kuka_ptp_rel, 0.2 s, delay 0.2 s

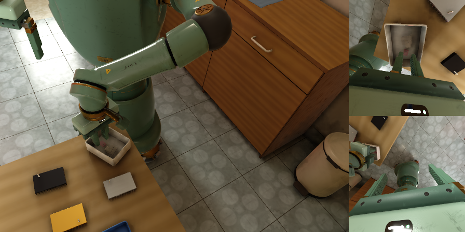R joints 133 28 -92 102 -103 118 -145, 466 -95 273, 0 0 -100, 0 -100 0, 110. L joints 121 22 -121 99 123 -75 148, 518 98 40, 1 0 -100, 83 -56 1, 20. Torso joints 204. Camera 904 291 685, -62 0 -78, -13 98 11

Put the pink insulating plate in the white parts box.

L: PTP_REL {A1 2.86, A2 0.33, A3 0.93, A4 -0.02, A5 3.83, A6 -2.58, A7 -0.10}
L: GRIP(60.4)
